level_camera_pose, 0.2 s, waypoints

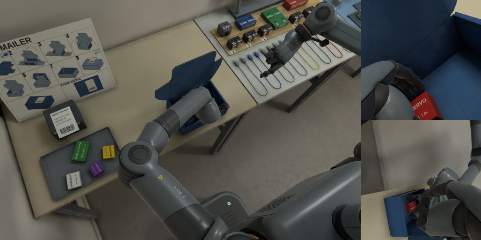R 380 707 585, -43 87 26, -52 0 -85, 0, tips 35 77 94, 30 110 120, 6 40 65, -13 37 59. L 110 916 469, 0 100 -1, 49 -1 -87, 66, tips 17 -5 124, 27 -88 125, 6 -88 125, -13 -40 67. Base. Camera 1791, 6 90 42, 100 -7 0
R595677396457587526448500415000t500500500i500500500m500500500r500500500 L527729367500600499549499413066t500500500i500500500m500500500r500500500 B500500500

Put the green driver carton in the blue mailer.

R595677396457587526448500414000i500501500 L527714367499600499549499413066r500500499
